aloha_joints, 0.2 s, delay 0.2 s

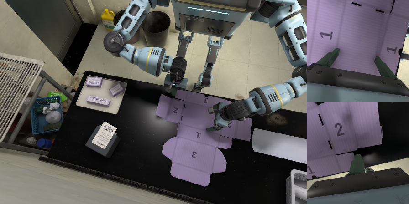R joints 99 26 -96 116 58 -86 92, 416 -69 24, 17 -1 -99, -1 -100 1, 0. L joints 96 42 -87 97 85 -64 -39, 508 149 17, 0 -35 -94, -100 0 0, 107. Torso joints 388. Base. Camera 845 -8 941, -35 -16 -92, -28 96 -5
[1.674, 0.736, -1.517, 1.685, 1.478, -1.114, -0.674, 0.97, 1.720, 0.459, -1.667, 2.017, 1.013, -1.496, 1.609, 0.00, 0.388, 0.000, 0.000, 0.000]

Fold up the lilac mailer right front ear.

[1.664, 0.730, -1.522, 1.675, 1.470, -1.101, -0.681, 0.97, 1.773, 0.382, -1.610, 2.007, 1.093, -1.564, 1.639, 0.00, 0.388, 0.000, 0.000, 0.000]
